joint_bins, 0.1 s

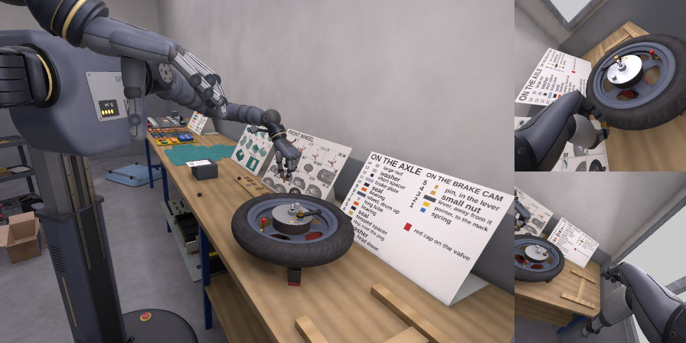R joints 86 79 -62 126 91 -59 15, 469 -240 460, 21 14 -97, 79 55 26, 96, tips 15 -11 124, 21 103 125, 4 105 126, -13 105 122, -28 103 103. L joints 12 67 -21 103 -104 52 164, 494 368 167, 0 -1 -100, -84 53 0, 3, tips 15 -33 124, 16 -58 126, 7 -45 62, -10 -42 56, -22 -42 51. Torso joints 807. Base. Camera 694 -569 523, -29 89 -34, 95 32 2

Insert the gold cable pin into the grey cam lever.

128 128 128 129 128 128 128 255 128 128 128 128 128 128 128 128 128 128 128 128 128 128 128 145 112 119 120 116 137 133 2 128 128 128 128 128 128 128 128 128 128 128 128 128 128 128 128 128 128 128
